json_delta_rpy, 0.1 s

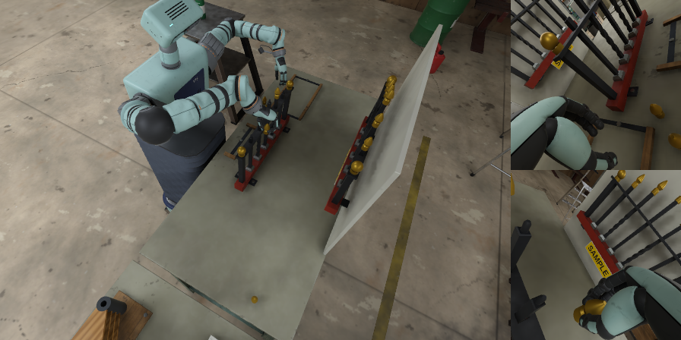R 444 -20 293, 1 0 -100, 94 35 0, 8, tips 13 28 104, 22 48 105, 5 48 105. L 301 422 142, -1 0 -100, -82 57 0, 32, tips 13 -17 104, 20 -62 105, 5 -62 105. Base. Camera 694 -620 1015, -23 49 -84, 88 48 4

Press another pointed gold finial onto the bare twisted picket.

{"right": {"position": {"x": -11.1, "y": 9.7, "z": 9.4}, "rotation": {"roll": 0.2, "pitch": -0.1, "yaw": 2.3}, "grip": 0.00}}
